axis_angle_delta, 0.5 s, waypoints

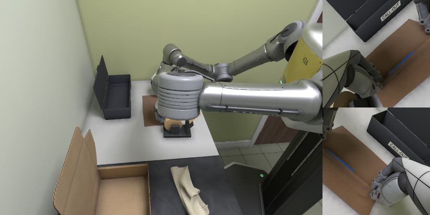R 643 -175 830, -24 -10 -97, 84 49 -26, 0, tips 18 44 133, 24 59 135, 7 58 135, -12 60 132. L 567 13 830, -24 -9 -97, -94 -23 25, 0, tips 18 -44 134, 27 -57 136, 6 -59 135, -12 -60 132. Base. Camera 420 674 1464, 20 -74 -65, -96 -27 1

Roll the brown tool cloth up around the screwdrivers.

right position: 1.3 0.5 1.4; rotation: 0.34 -0.94 0.02 2.6; gripper: 3.3; thumb: -0.3 -1.8 0.2; index: 0.1 1.6 0.0; middle: -0.1 1.7 0.0; ring: 0.1 1.4 0.0
left position: 1.3 0.5 1.3; rotation: 0.28 -0.96 0.01 2.3; gripper: 3.3; thumb: -0.3 1.8 0.0; index: -0.2 -1.8 -0.1; middle: 0.0 -1.6 0.0; ring: 0.0 -1.5 -0.1
base: 0.0 0.0 0.0
